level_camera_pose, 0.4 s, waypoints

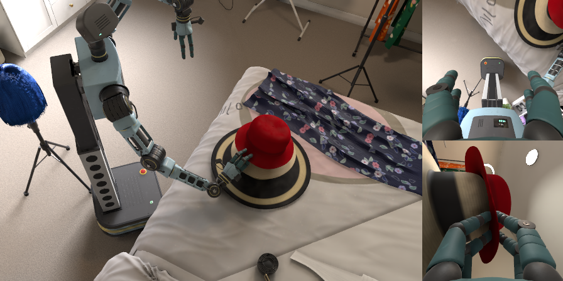R 218 1351 938, 68 -41 61, -31 -91 -28, 0, tips 18 -7 129, 19 7 131, -19 7 130, -19 -5 128. L -80 1041 1295, 0 100 0, 32 0 -95, 112, tips 19 66 131, 19 -66 131, -19 -66 131, -19 66 131. Camera 2389, 3 80 60, 100 -4 0
R554838484568459561469409472000t500500500i500500500m500500500r500500500 L480760574500600500532500405112t500500500i500500500m500500500r500500500

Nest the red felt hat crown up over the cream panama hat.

R554843484574485566489401490000t501516493i500459456m500460458r500524486
